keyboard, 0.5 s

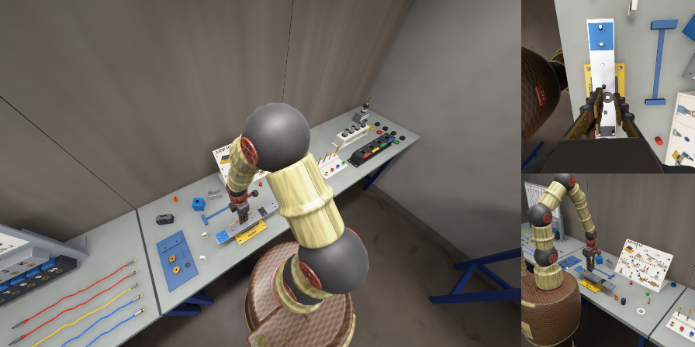R -93 829 377, -2 100 0, -55 -1 83, 21. Base. Camera 1820, 0 78 63, 100 0 0

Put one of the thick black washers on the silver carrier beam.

> d44 f11 w21 x9
